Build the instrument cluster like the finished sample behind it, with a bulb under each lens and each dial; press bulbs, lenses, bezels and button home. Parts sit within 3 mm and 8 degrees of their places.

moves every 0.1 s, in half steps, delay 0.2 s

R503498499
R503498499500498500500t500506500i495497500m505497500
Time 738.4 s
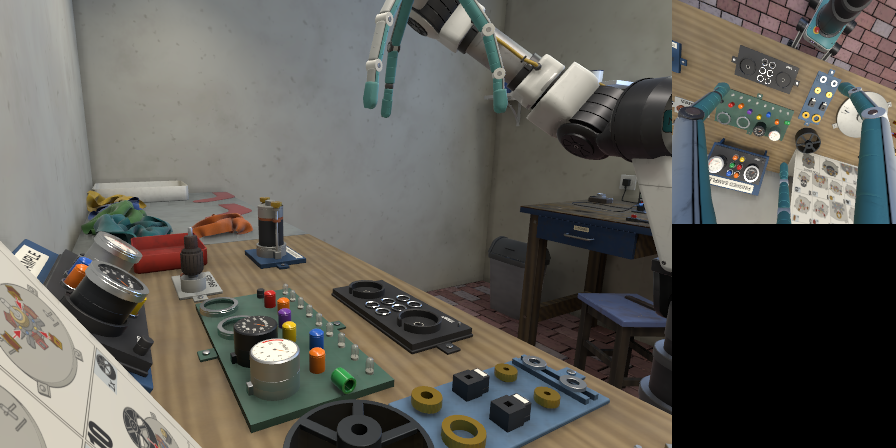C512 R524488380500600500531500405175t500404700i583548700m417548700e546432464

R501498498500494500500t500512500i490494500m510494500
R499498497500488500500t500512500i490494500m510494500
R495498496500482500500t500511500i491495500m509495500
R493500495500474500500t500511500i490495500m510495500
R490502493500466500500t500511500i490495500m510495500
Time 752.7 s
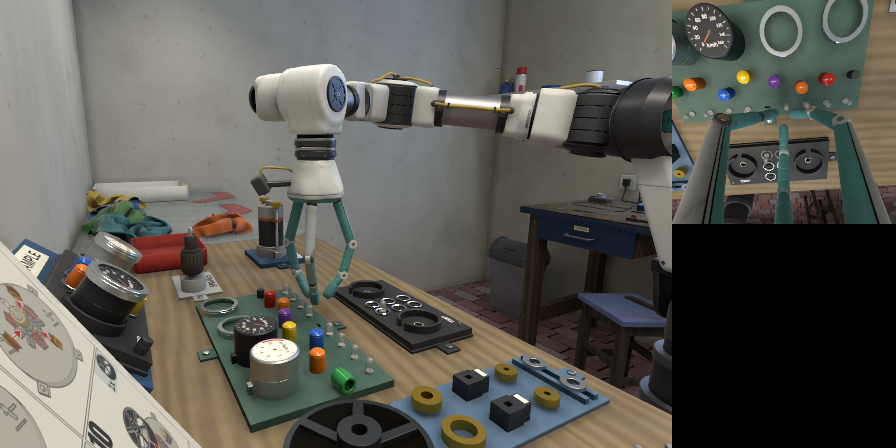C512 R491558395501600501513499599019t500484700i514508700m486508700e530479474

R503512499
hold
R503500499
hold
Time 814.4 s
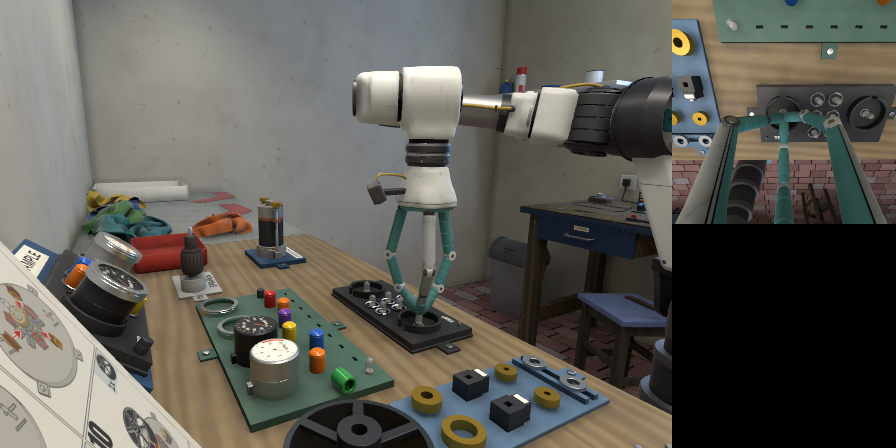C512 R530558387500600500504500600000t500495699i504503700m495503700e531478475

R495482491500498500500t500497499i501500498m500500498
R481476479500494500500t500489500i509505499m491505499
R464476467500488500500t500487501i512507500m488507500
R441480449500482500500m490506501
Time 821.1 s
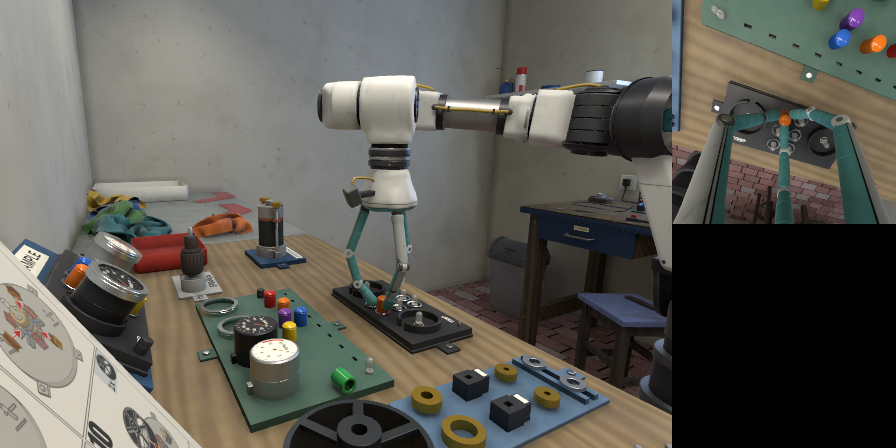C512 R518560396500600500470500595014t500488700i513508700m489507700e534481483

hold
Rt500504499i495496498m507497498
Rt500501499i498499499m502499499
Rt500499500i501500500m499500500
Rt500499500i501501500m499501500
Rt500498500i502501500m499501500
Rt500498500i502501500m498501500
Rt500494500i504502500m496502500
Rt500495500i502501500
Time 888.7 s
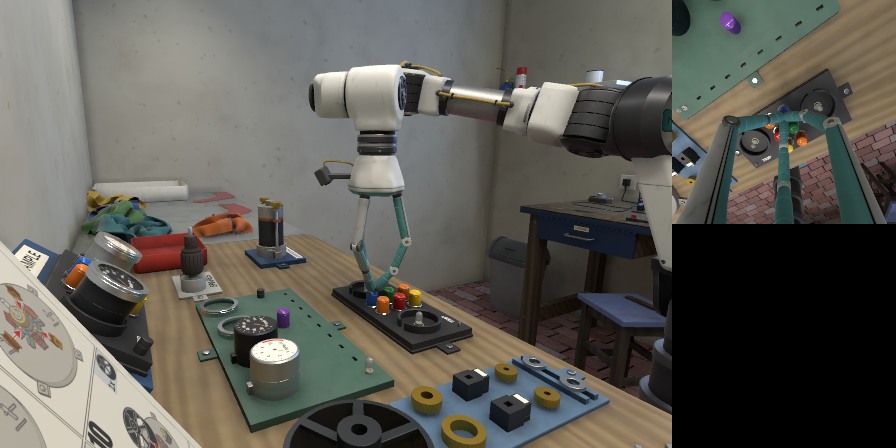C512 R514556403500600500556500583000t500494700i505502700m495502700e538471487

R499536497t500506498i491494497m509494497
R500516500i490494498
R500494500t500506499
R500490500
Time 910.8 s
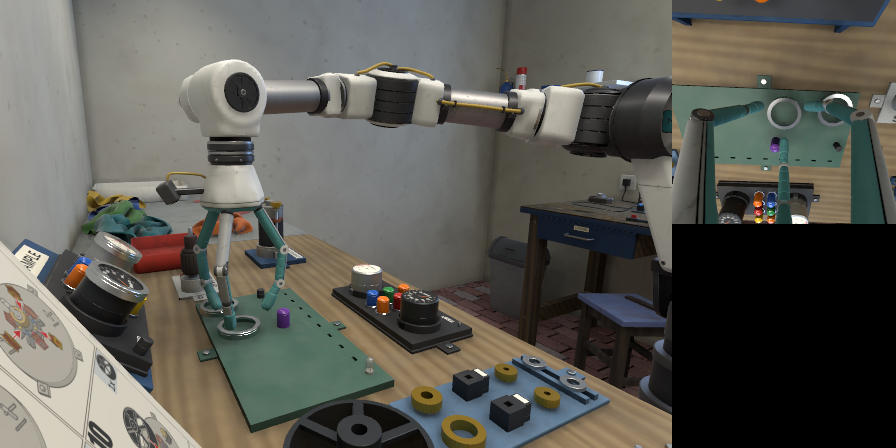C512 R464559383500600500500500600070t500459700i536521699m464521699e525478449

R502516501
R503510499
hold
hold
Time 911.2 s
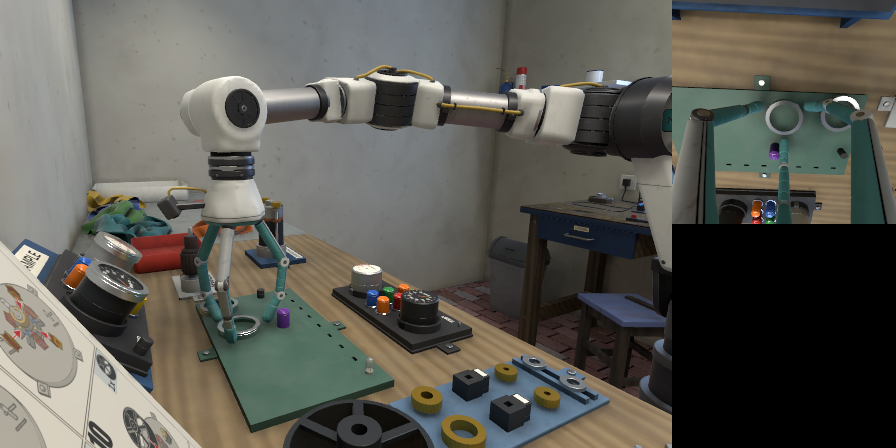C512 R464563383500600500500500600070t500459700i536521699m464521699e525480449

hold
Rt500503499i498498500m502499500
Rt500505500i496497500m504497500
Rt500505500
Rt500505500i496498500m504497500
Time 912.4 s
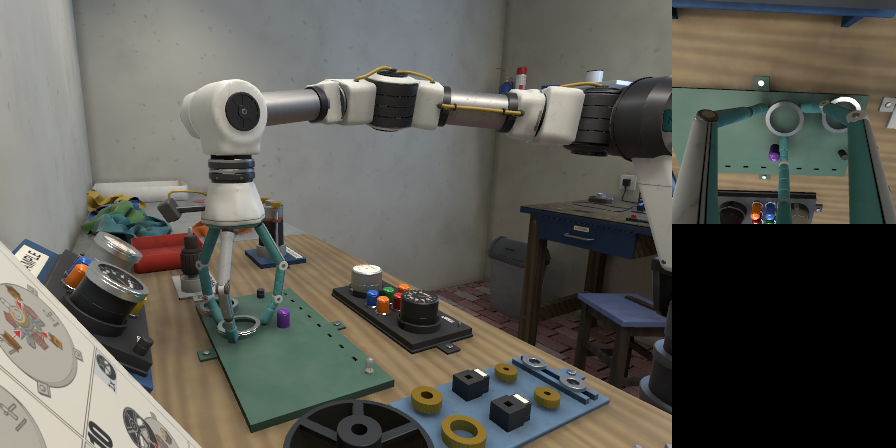C512 R464564383500600500500500600057t500466699i531518699m470518699e525480448

R504490500t500510498
R504480500i486492497
R509468504m514493497
R519460510
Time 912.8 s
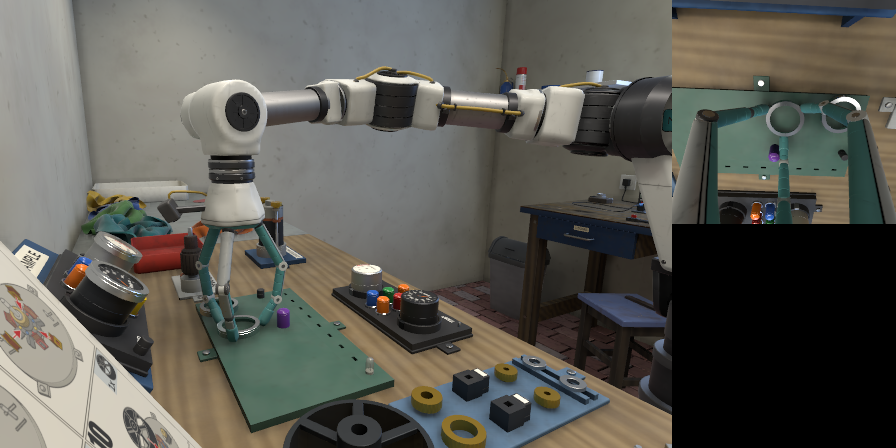C512 R464563383500600500500500600055t500468699i530518699m470517699e525479449

R546458530
R570458550
R587460566
R595464569
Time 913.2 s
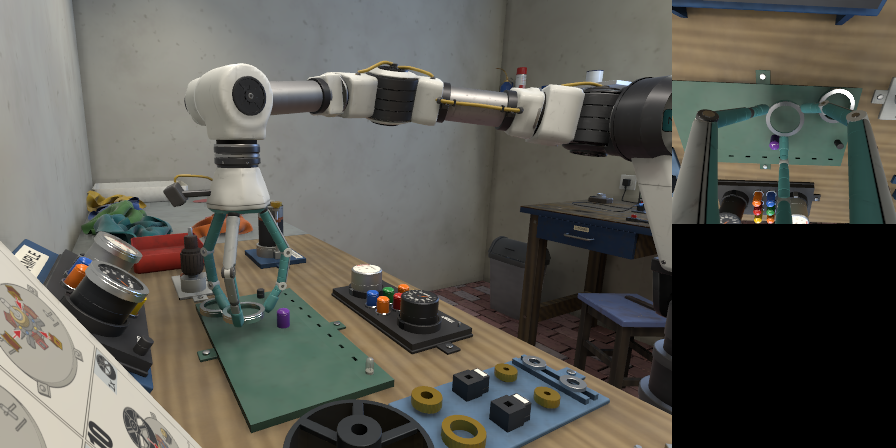C512 R469557386500600500500500600055t500468699i530518699m470517699e526475457

R595470569
R595474569
R596476569e540488595
R596478569i485492497m515494497e542490594
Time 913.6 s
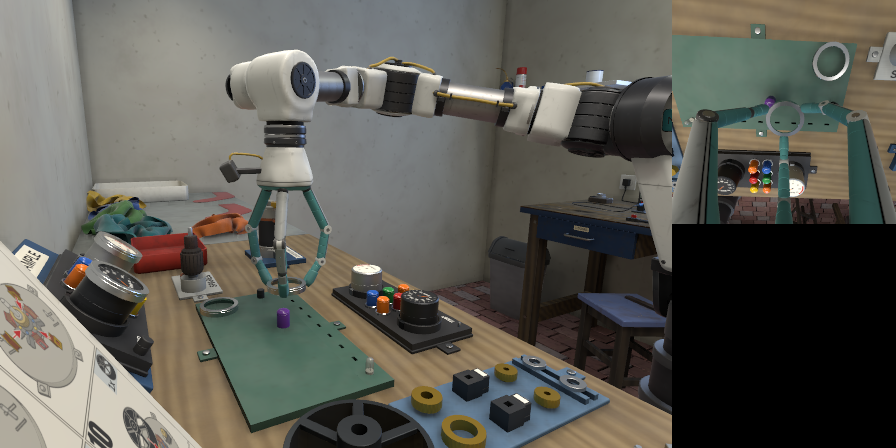C512 R484551397499600499500501600055t500468699i530518699m470517699e532471476

R598482570e548496590
R595486569e549502584
R583490560
R567496548
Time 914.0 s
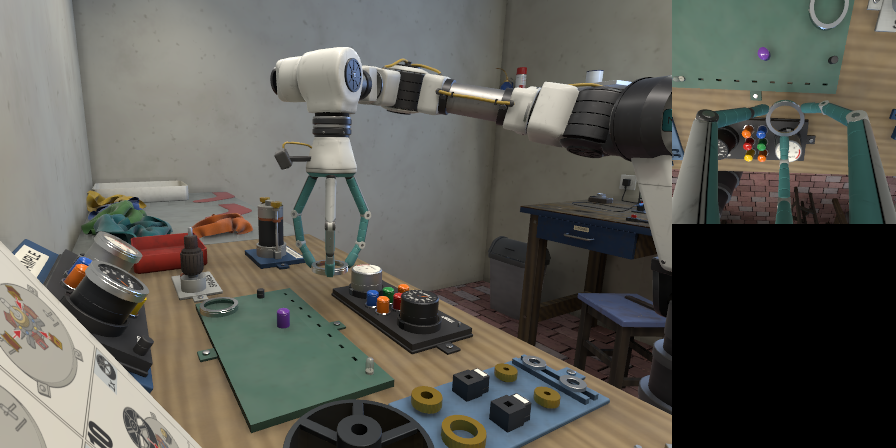C512 R501548410499600499500501600055t500468699i530518699m471518699e541470492

R548504531
R529508519
R515510506
R508508501
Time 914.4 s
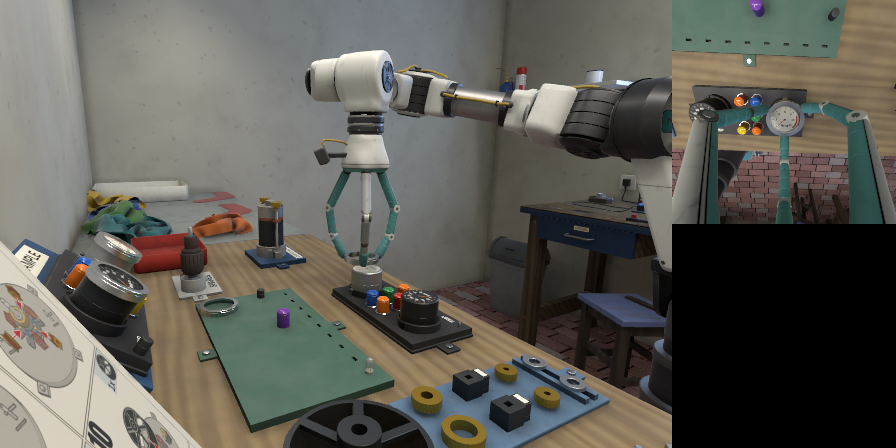C512 R512548418500600499499501600055t500468699i530518699m471518699e546471500

hold
R503500499
hold
hold
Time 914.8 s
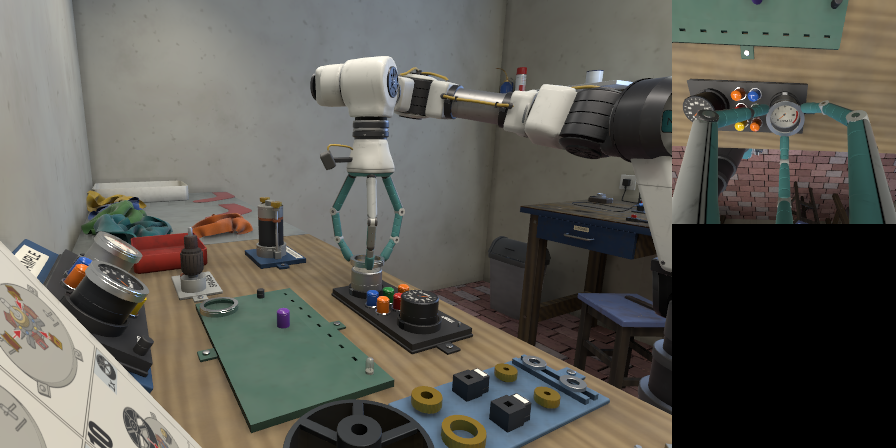C512 R513549418500600500500500600055t500468699i530518699m471518699e546472501

hold
R503506497
R504514495
R504518495t500509499i484493497
R502514494
R502510496
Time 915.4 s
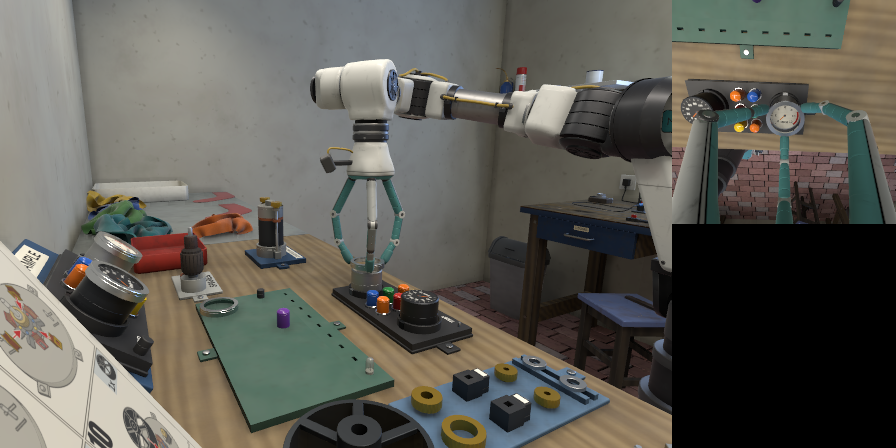C512 R513551418500600500500500600055t500468699i530518699m471518699e546472500

hold
R503502499
hold
hold
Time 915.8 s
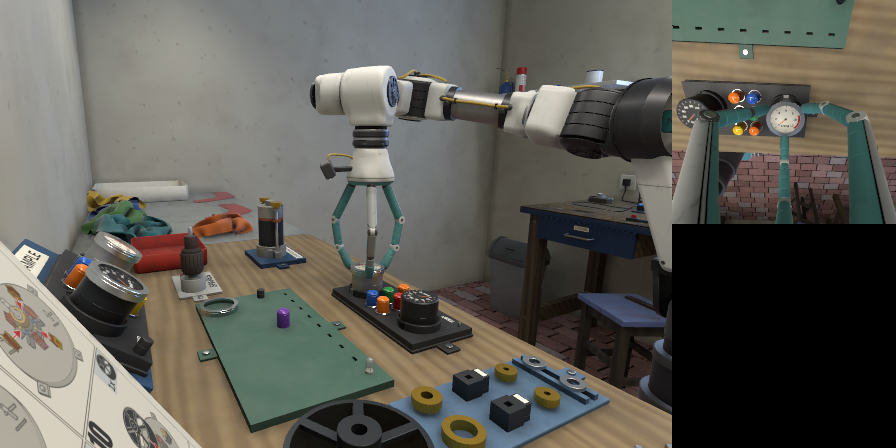C512 R513553418500600500500500600056t500468699i531519699m470518699e545473500

hold
R503500499t500506499i488494498m511495498
Rt500502499i496498499m504498499
Rt500499500i501500500m499500500
Rt500499500i501501500m499501500
Rt500498500i502501500m499501500
Rt500498500i502501500m498501500
Rt500496500i503502500m497502500
Rt500496500i502501500
Rt500496500i501500500m498500500
hold
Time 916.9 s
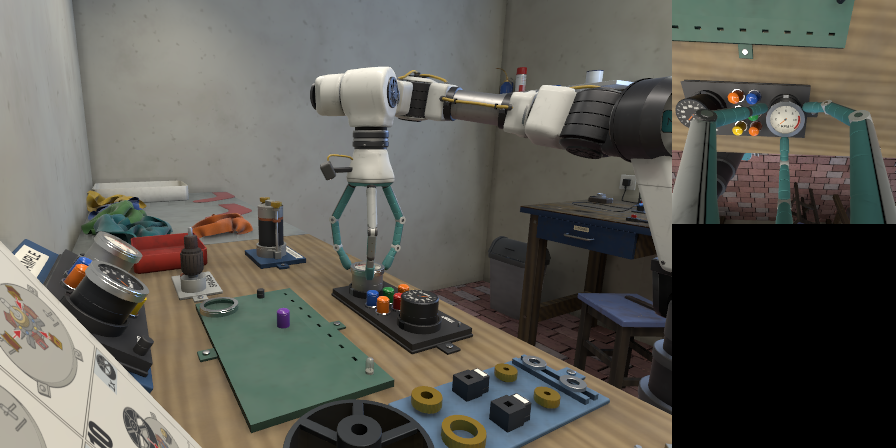C512 R513553418500600500500500600065t500463699i534521699m467520699e546473500

R503496499i500499500
R503488499
R502480501
R502478501
R501482503
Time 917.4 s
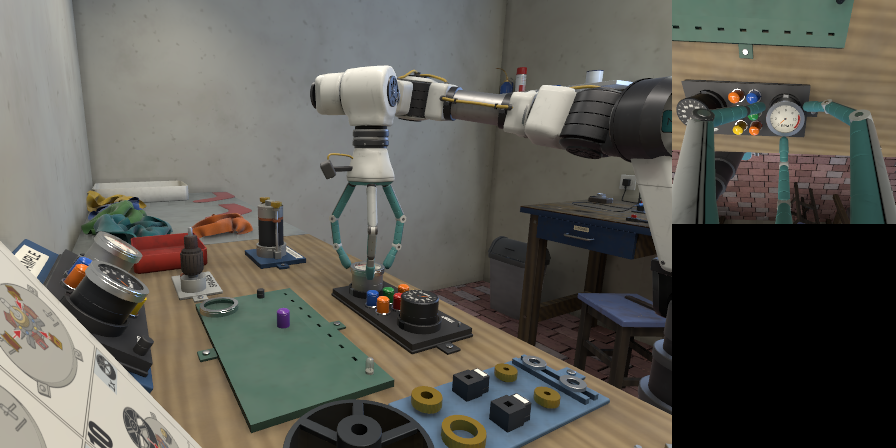C512 R513552418500600500500500600066t500461699i535520699m466520699e546473500

hold
R502494501
hold
hold
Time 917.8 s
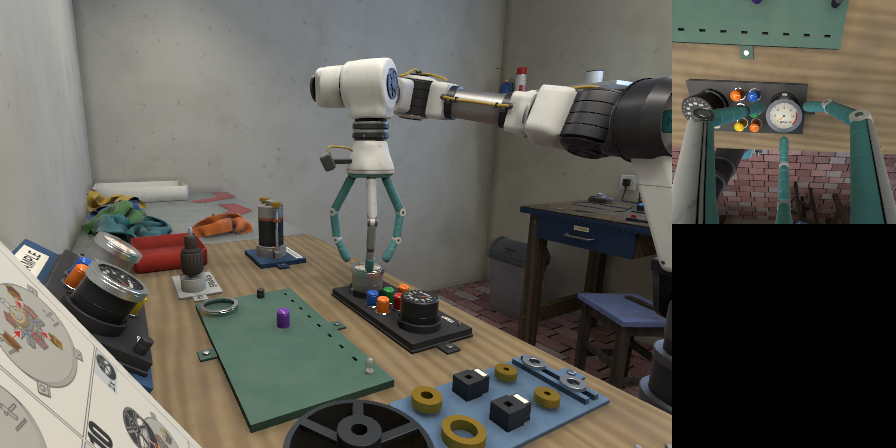C512 R513550418500600500500500600066t500461699i535520699m466520699e546472501

Rt500504500i496497500m504498500
hold
Rt500504500i496498500m504498500
Rt500504500i495498500m504498500
Rt500504500i495498500m504498500
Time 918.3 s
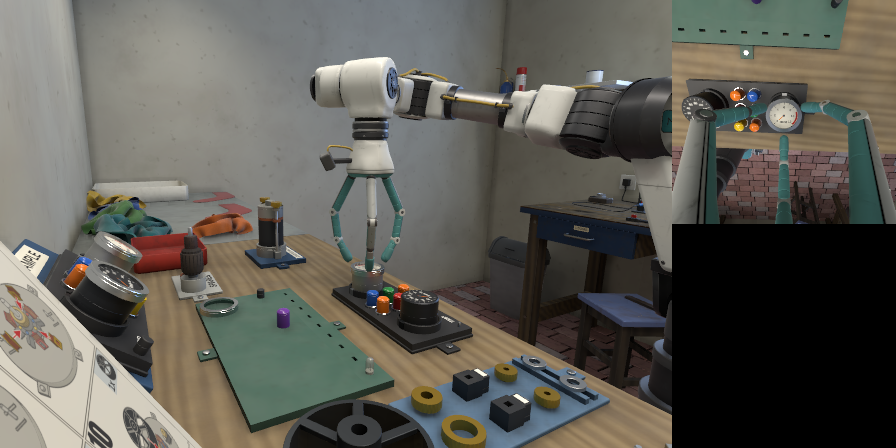C512 R513550419500600500500500600058t500465699i531517700m469518699e546472501

Rt500501500i498499500m501499500
Rt500511497i486492496m514491496
Rt500501500i499499500m501499500
R503502499t500509498i488493497m512493497
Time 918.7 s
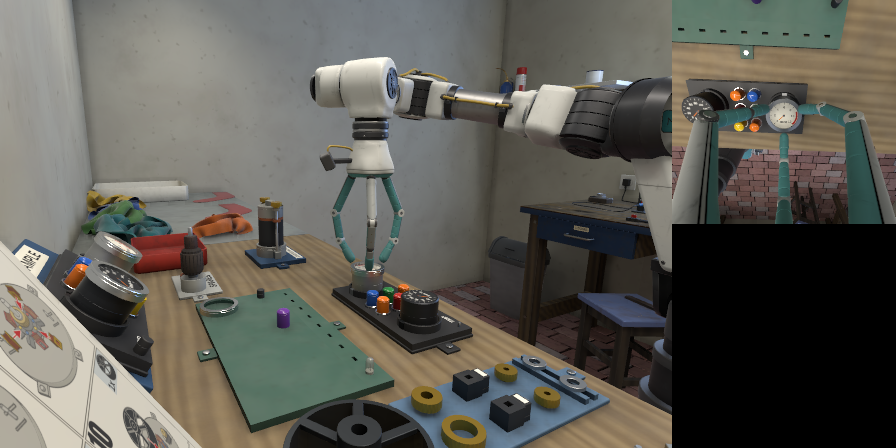C512 R513550418500600500500500600047t500469699i525515699m474515699e546472501

R503510499t500495502i507504502m494504502
R504524500i505503501
R504536500t500495502
R504542500502500501500t500496502i507503502m494504502
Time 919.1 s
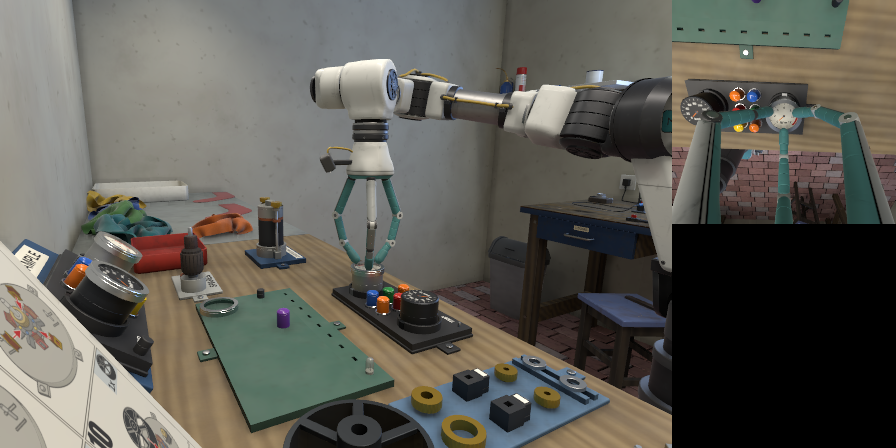C512 R513551418500600499500501600037t500473698i520512698m479512698e546473501

R502542501t500494502i508504503m492504503
Ri509504503m491503503
Rt500491503i511504503m490503504
Rt500490503i512504504m489503505
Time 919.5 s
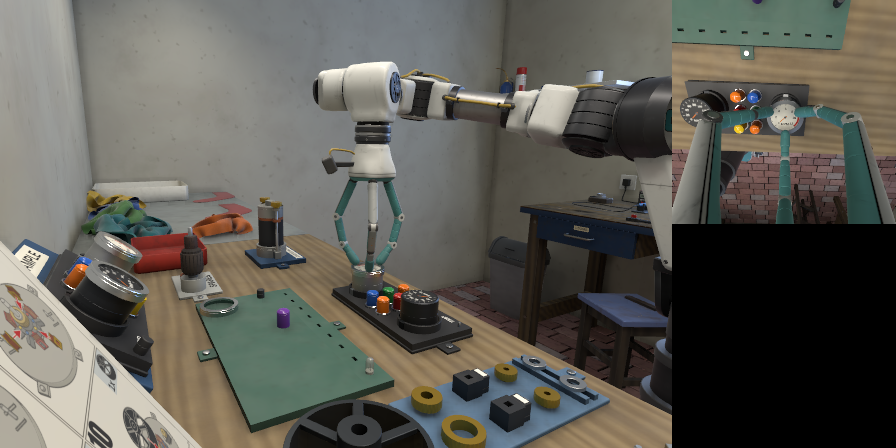C512 R513551418499600499500501600037t500475698i520513697m479514697e546473501

Rt500488503i513505504m487503505
R503528503t500483503i518507504m482506505e500502504
R501510503t500475503i526512504m475510505e502496501
R502494501t500471503i530515504m470513505e503494503
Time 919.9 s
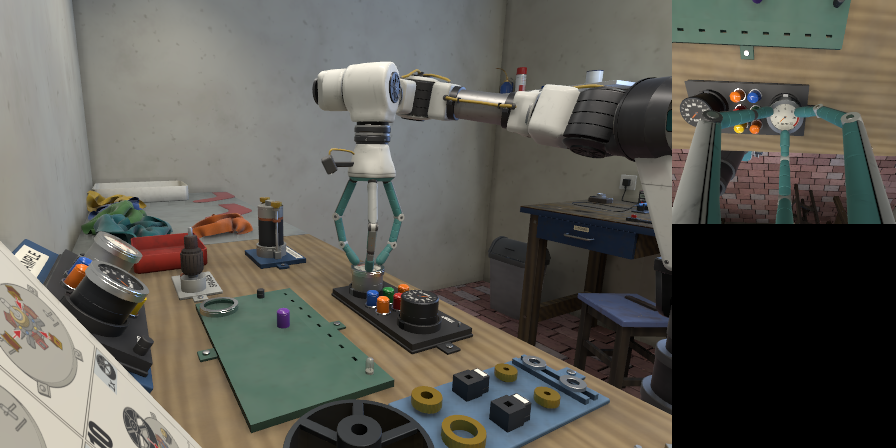C512 R513551418499600499500501600037t500474698i520512697m479513697e546473501

R500484500t500483501i533517503m468514504e503494503
R490480498t500504499i527514501m489506500e501490498
R473476491t500510499i496498499m509497498
R447482482t500509499i485493499m514495498
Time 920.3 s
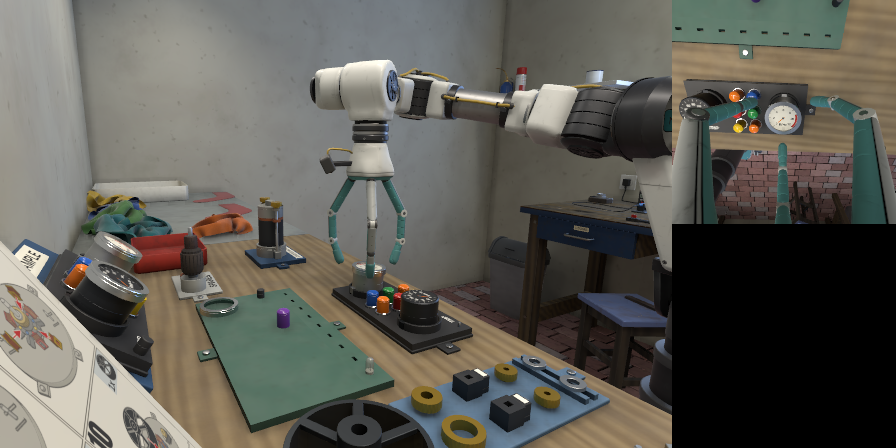C512 R512550419500600500500500600099t500449701i552528701m449526701e546472500

R419492472500502500500i484492499m511496499
R399500466i491496499
R392504463499502502500t500501500m502499500
R390508462499502502500
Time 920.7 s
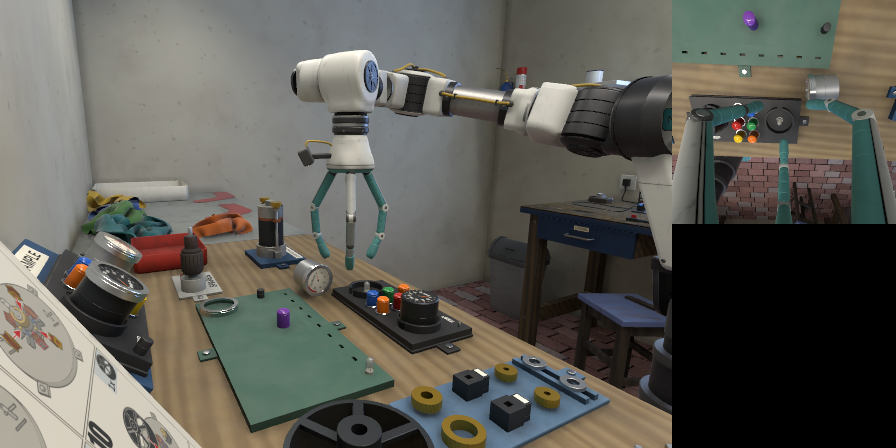C512 R500548415501600500500500600072t500458700i537521700m464521700e541470493

R391512464e459508424
R391514464501502503500e461508418
R391516464501502503500e464512415
R391516464e465520409
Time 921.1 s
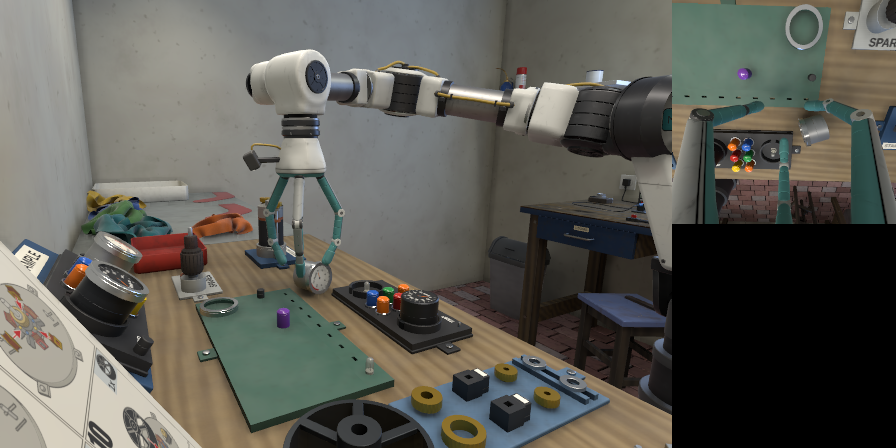C512 R480550409501600500501500600071t500459700i536521699m464521700e534471480

R393520465499504502500e467530403
R402522469e470534402
R419522472e478530410
R441520479e485526428
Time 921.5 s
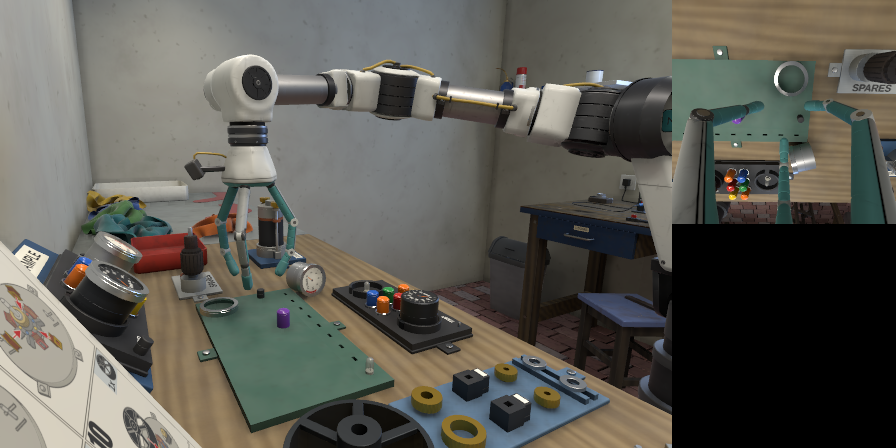C512 R461553403501600500503500600071t500459700i536521699m464521700e527475463

R464518487e490522452
R481514494e493520471
R494510498
R500506500
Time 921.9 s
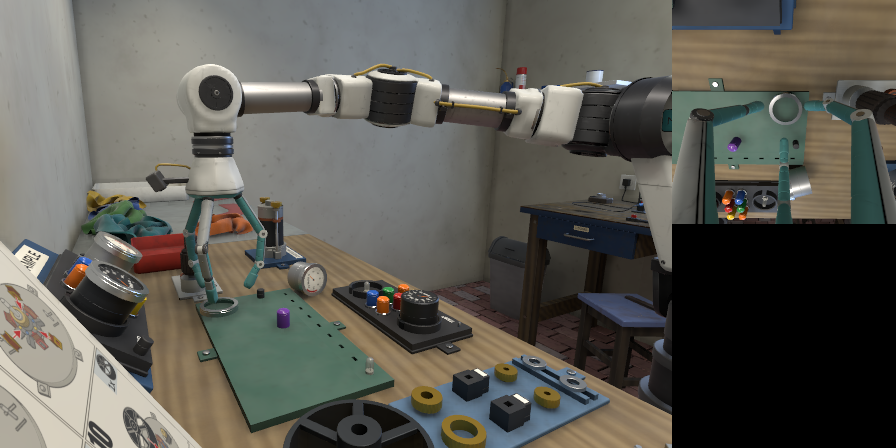C512 R453557401501600500503500600071t500459700i536521699m464521700e525479453

hold
R503500499
hold
hold
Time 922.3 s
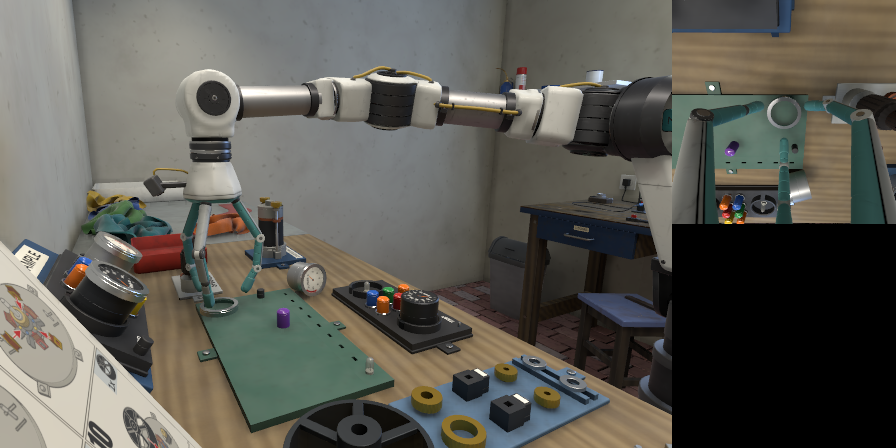C512 R452558401500600500503500600071t500459700i536521699m464521700e525479453

hold
hold
R503510499
R503522499
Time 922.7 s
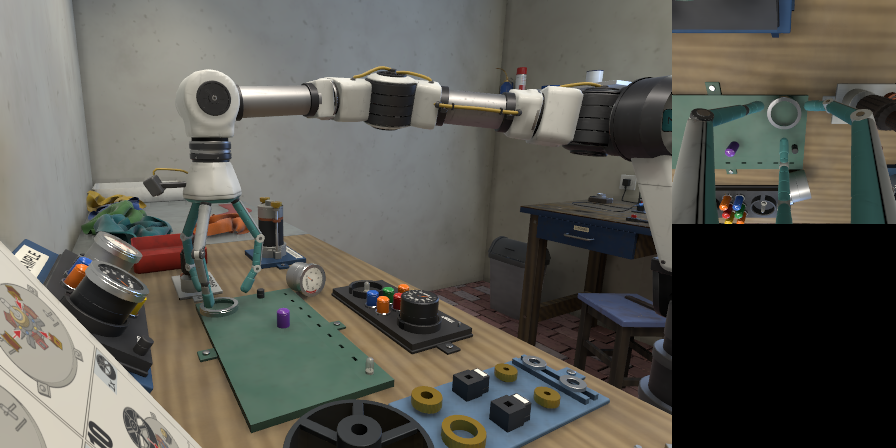C512 R452558401500600500503500600071t500459700i536521699m464521700e525479453

R503528499
R503524499
R504516500
R504510500
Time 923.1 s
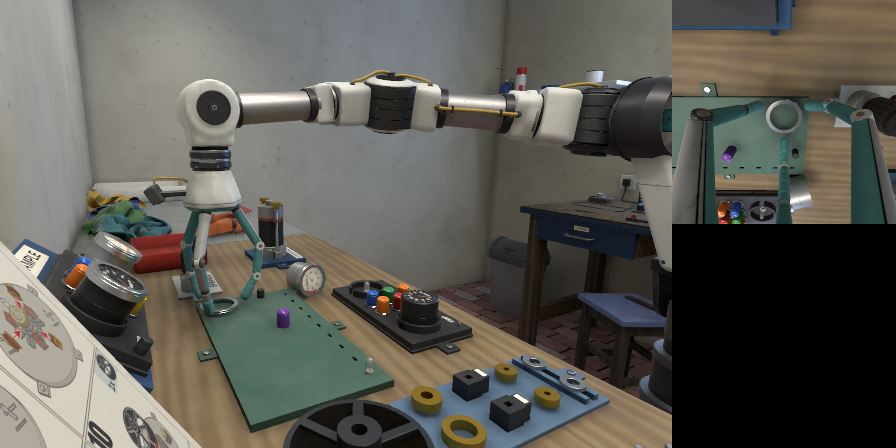C512 R452562401500600500503500600071t500459700i536521699m464521700e525481453

hold
hold
hold
hold
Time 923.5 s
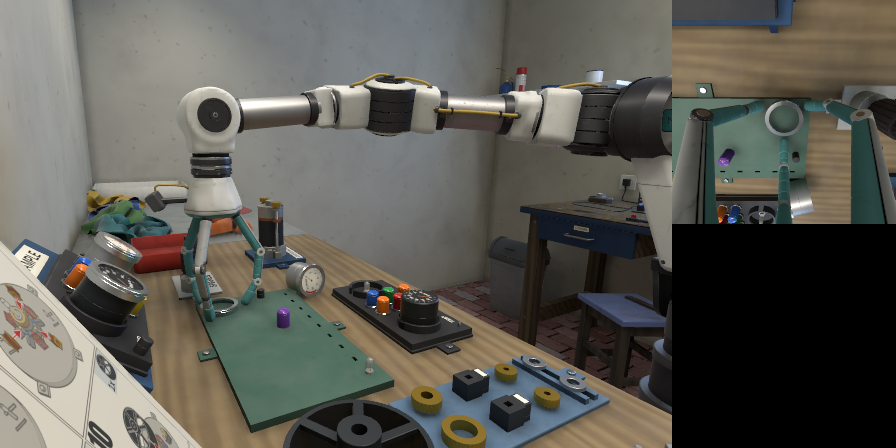C512 R452563401500600500503500600071t500459700i536521699m464521700e525482453

hold
Rt500502500i499499500m502499500
Rt500505500i496498500m504497500
Rt500505500
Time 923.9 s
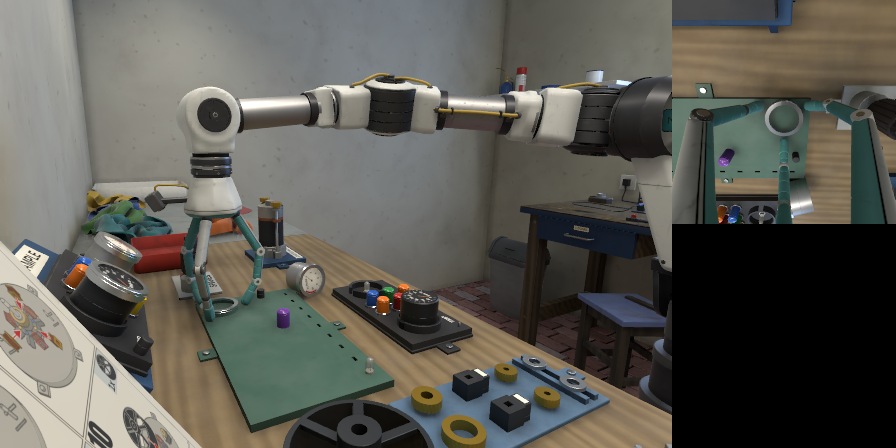C512 R452564401500600500503500600070t500459700i536521699m464521700e525482453

Rt500505500i496498500m504497500
Rt500505500i496498500m505498500
Rt500505500i496498500m505498500
Rt500505500i496498500m505498500
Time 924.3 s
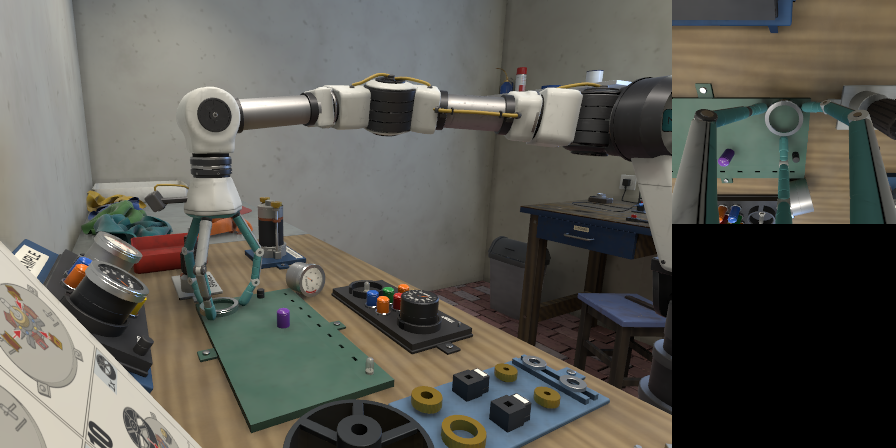C512 R452563401500600500503500600059t500465700i532518699m469518700e525482453

Rt500503499m504498499
Rt500506498i491495498m509494498
Rt500510497i486491496m514491496
Rt500511497i485491496m515491496
R503492499t500511498
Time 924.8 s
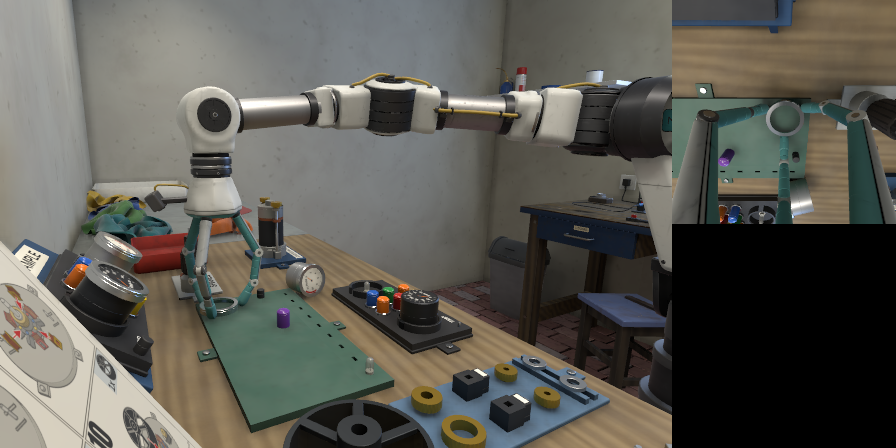C512 R452563401500600500503500600056t500467699i530518699m470517700e525482453

R505482498
R517472496
R535468493
R566466489
